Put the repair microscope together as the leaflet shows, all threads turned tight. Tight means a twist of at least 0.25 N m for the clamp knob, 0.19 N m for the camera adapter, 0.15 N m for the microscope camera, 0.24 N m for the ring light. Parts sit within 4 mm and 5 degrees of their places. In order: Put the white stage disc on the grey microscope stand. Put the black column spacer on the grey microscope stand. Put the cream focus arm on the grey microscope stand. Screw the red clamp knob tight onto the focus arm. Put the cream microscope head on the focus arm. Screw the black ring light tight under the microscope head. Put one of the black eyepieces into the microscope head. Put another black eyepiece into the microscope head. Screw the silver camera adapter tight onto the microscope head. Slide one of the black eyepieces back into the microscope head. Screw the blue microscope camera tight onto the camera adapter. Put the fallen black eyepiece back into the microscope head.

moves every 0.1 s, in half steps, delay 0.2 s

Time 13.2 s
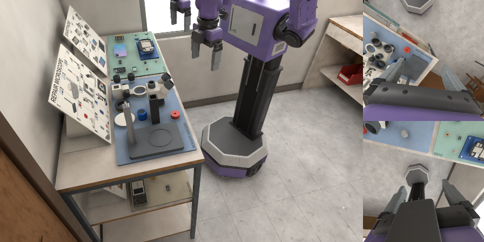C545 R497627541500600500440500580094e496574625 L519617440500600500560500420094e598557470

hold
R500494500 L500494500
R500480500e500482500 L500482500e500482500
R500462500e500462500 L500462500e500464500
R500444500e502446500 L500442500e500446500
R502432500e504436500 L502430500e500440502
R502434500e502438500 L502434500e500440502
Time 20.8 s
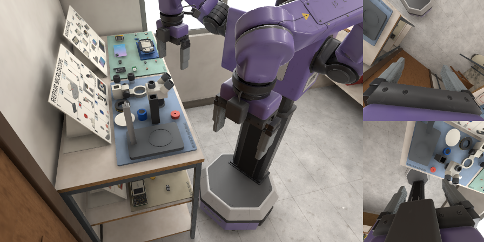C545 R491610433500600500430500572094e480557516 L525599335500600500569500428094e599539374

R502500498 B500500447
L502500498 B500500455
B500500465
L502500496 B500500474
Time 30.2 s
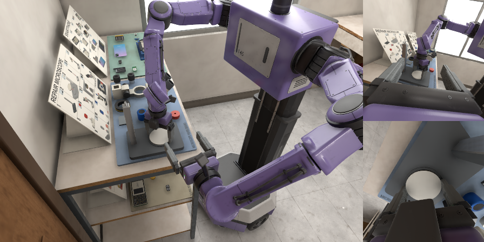C545 R477689417501600501409500542094e477594490 L499639369458500591591500542094e585586335

R498486506500496500500
R495456516500490498500e496476526
R487420537500474500500e490462555
R484392565500454500500e490448590
R478374589500438500500e492444618
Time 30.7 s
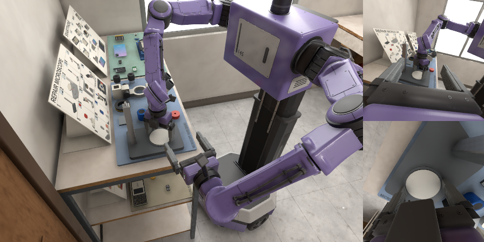C545 R476686419501600501408500540094e476591494 L499639369458500591591500542094e586586335

R473368602498428500500e499448630
R473368606498426500500e509454635
R473374604500426500500e517464631
R480402589500436500500
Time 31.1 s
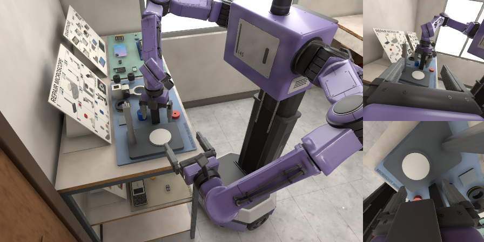C545 R473667431500600500400500510094e476583513 L499639369458500591591500542094e585586335

R486446563500454500500
R491482538502474500500
R495500518502488500500
hold
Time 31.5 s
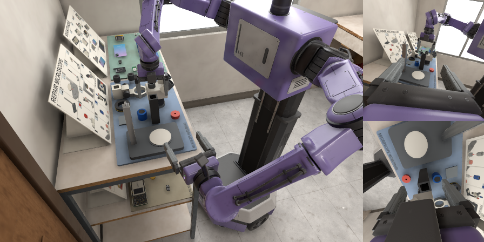C545 R470653444500600499403500478094e478581527 L499639369458500591591500542094e586586335

hold
hold
hold
hold
